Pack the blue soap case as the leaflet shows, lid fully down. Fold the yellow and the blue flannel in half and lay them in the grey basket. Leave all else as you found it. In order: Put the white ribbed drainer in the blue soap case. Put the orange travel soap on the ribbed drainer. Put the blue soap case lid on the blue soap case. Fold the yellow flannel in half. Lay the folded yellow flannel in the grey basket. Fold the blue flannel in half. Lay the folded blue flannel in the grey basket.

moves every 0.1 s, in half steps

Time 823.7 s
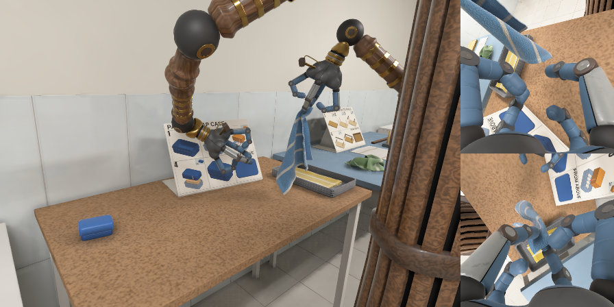C516 R570530511464591519546499589002t500491678i534500632m500512679r466500632e681522476 L521578510588547503503501400047t500532677i534500632m500465679r466500632e482479430

hold
hold
hold
hold
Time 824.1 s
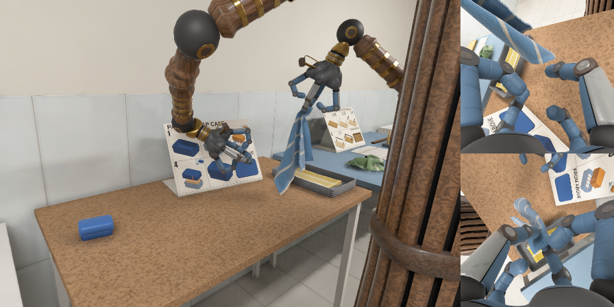C516 R570530511464591519546499589002t500491678i534500632m500512679r466500632e681522476 L521578510588547503503501400047t500532677i534500632m500465679r466500632e482479430

hold
hold
hold
hold
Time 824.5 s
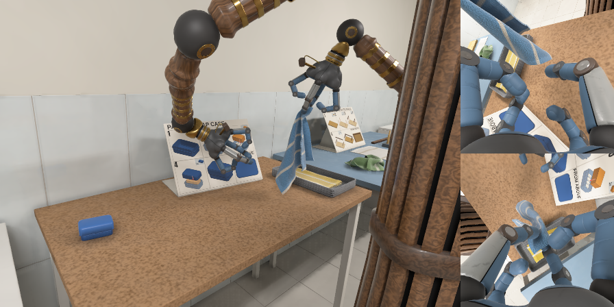C516 R570530511464591519546499589002t500491678i534500632m500512679r466500632e681522476 L521578510588547503503501400047t500532677i534500632m500465679r466500632e482479430

hold
hold
hold
hold
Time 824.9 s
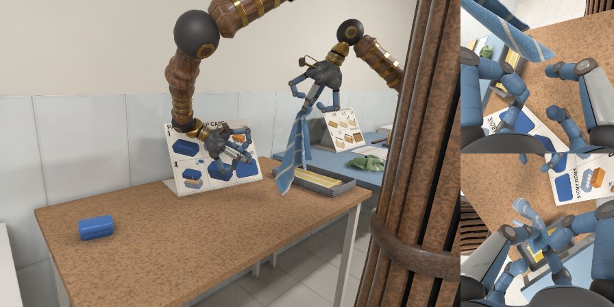C516 R570530511464591519546499589002t500491678i534500632m500512679r466500632e681522476 L521578510588547503503501400047t500532677i534500632m500465679r466500632e482479430

hold
hold
hold
hold
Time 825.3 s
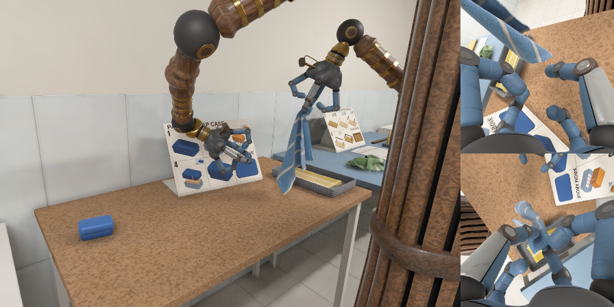C516 R570530511464591519546499589002t500491678i534500632m500512679r466500632e681522476 L521578510588547503503501400047t500532677i534500632m500465679r466500632e482479430

hold
hold
hold
hold
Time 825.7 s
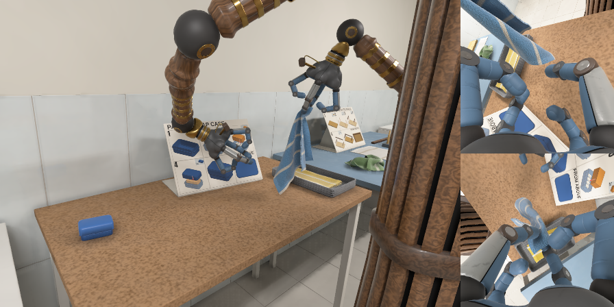C516 R570530511464591519546499589002t500491678i534500632m500512679r466500632e681522476 L521578510588547503503501400047t500532677i534500632m500465679r466500632e482479430

hold
hold
hold
hold
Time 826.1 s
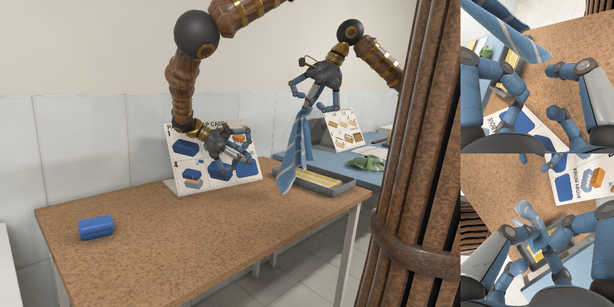C516 R570530511464591519546499589002t500491678i534500632m500512679r466500632e681522476 L521578510588547503503501400047t500532677i534500632m500465679r466500632e482479430

hold
R502498500502502500500 L504498499
R503496512502510500500 L512496508504500499500
R503492522502522500500 L520492518508502500500
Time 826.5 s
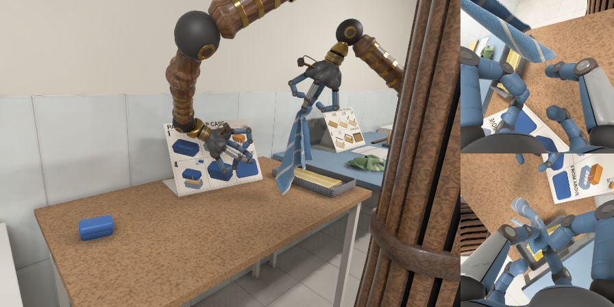C516 R570529513465591522551498586002t500491678i534500632m500512679r466500632e681522477 L522578512589546504503503400047t500532677i534500632m500465679r466500632e482480430

R504490528500526500500e488488521 L525490523510502500500
R504488530502526502500e488488521 L527490523510500498500
R503490532502528502500 L527492523510500498500
R502490528502528502500 L527492523510500498500
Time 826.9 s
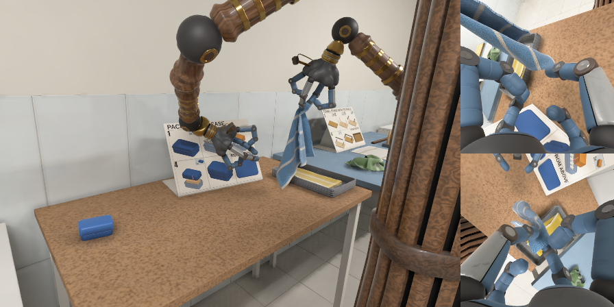C516 R571528520470591529567498574002t500491678i534500632m500512679r466500632e678520480 L528576518589545506502510401047t500532677i534500632m500465679r466500632e483482431

R502490528502528502500 L527490523510500498500
R502490528502526502500 L527490523510500498500
R502490530502526500500 L527490523510500498500e504508511
R502490530502528500500 L527490523510500498500
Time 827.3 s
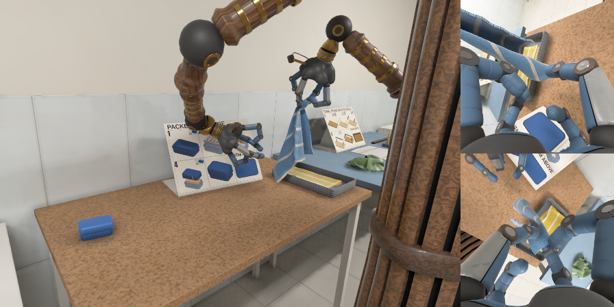C516 R571526528477591536581498558002t500491678i534500632m501512679r466500632e674518483 L533574523590543509502517401047t500532677i534500632m500465679r466500632e484484432

R502490530502528502500 L525490523510500498500
R504490528502526502500 L528490525510500498500
R504490528502526502500 L527490523510500500500
R502488530504526501500 L527490523512500499500
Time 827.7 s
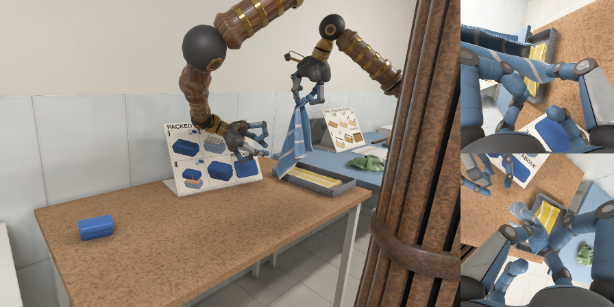C516 R571524535484590541591498541002t500491678i534500632m501512679r466500632e670515486 L539573529590541512502524403047t500532677i534500632m500465679r466500632e486486433

R502490528504526499500e478478523 L527492523512500497500
R502490530502528500500 L527492523510500498500
R502490530502528502500 L525490523510500498500
R502490528502526502500 L525490523510500498500e506510517
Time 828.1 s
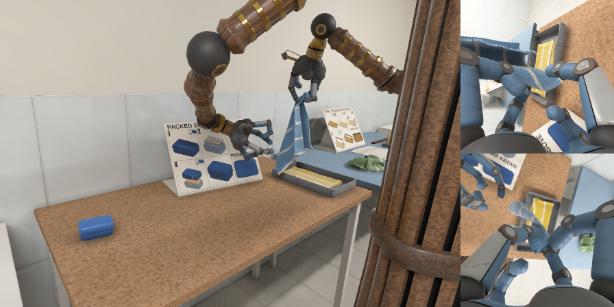C516 R572522542493589544598498521002t500491678i534500632m501512679r466500632e666511489 L544571535591539515502532405047t500532677i534500632m500465679r466500632e488490435

R502490526502524502500 L523492520508500498500
R503492522502520502500 L517492513506500499500
R503494512502512500500 L511494506
hold
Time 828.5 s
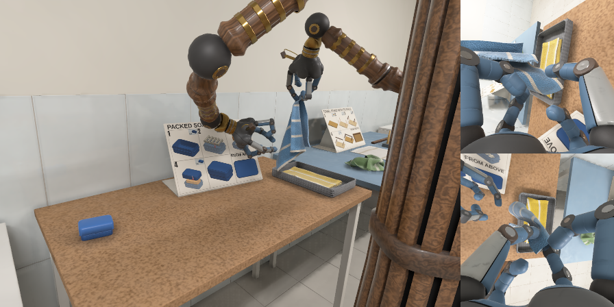C516 R572521547498589546600498508002t500491678i534500632m501512679r466500632e662508491 L547570538591537516502535406047t500532677i534500632m500465679r466500632e489491436

hold
hold
hold
hold
